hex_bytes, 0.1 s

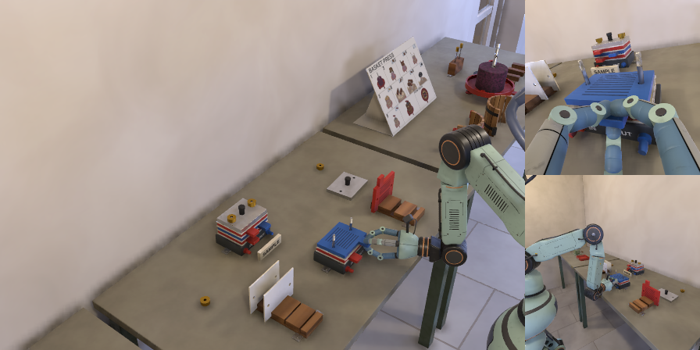R 294 1197 1358, -96 7 26, 24 68 69, 4, tips 0 -7 144, 7 0 141, -14 10 146. Base. Camera 1269, -1 57 82, 100 2 0

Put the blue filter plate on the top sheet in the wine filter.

800800800800800800FFF80070C8A790285B8C86BE90A93A800800800
